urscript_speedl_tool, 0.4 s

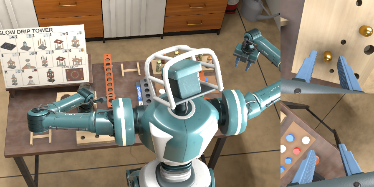R 545 1488 1254, 0 100 -1, 88 0 -47, 44. L -208 1658 1029, 1 100 0, 19 0 -98, 40. Base. Camera 1708, 2 81 59, 100 -3 0

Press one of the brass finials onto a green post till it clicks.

speedl(in_tool([0.000, 0.000, 0.000, 0.00, 0.00, 0.00]), a=5) # right
rq_move(153) # right
speedl(in_tool([-0.001, 0.000, 0.022, 0.00, 0.00, 0.00]), a=5) # left
rq_move(163) # left
set_base([0.000, 0.000, 0.000])
